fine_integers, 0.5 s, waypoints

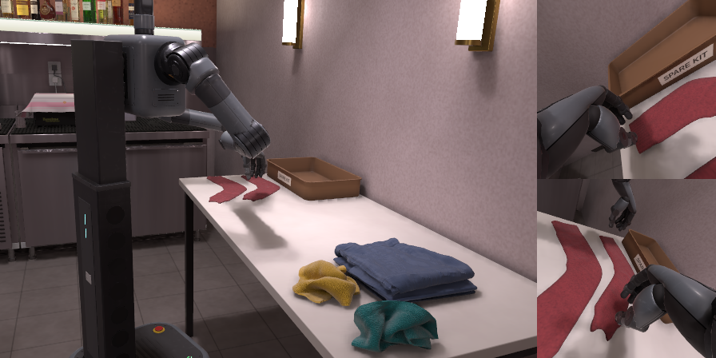R 484 -35 897, 1 1 -100, 91 40 2, 25, tips 17 26 124, 25 68 124, 6 68 125, -14 68 121. L 665 207 897, 2 0 -100, -98 17 -1, 24, tips 17 -27 124, 25 -68 125, 6 -67 125, -14 -67 121. Base. Camera -701 -1486 1367, 64 73 -25, 76 -65 4
48448,-3451,89712,17104,26261,222,2543,1713,2576,12388,2540,6766,12443,560,6772,12482,-1450,6838,12081,66515,20686,89666,-20109,23956,-124,2426,1686,-2660,12374,2538,-6752,12464,560,-6719,12458,-1440,-6733,12122,0,0,0

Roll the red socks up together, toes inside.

48479,-3458,83098,17105,26258,224,2546,1719,2501,12386,2503,6774,12440,560,6777,12479,-1407,6860,12075,66826,20520,83133,-20107,23952,-124,2458,1671,-2622,12376,2547,-6744,12465,560,-6781,12436,-1448,-6725,12125,-1,0,0
